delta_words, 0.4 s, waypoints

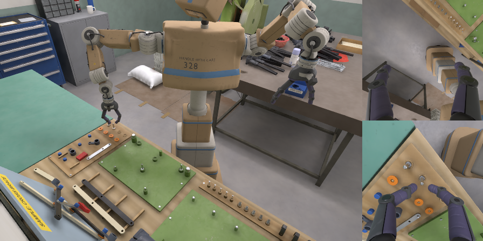R -383 844 1061, 0 100 0, 99 0 12, 21, tips 0 -19 146, 0 19 146. L 444 466 740, 0 100 0, -100 0 -2, 126, tips 0 75 146, 0 -74 147. Base. Camera 900, 2 61 79, 100 -3 0

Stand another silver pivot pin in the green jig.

R left 2 down 2 away 3 tipaway 0 open 1t500500499i500500500 L near 1 tipaway 0 B500500500
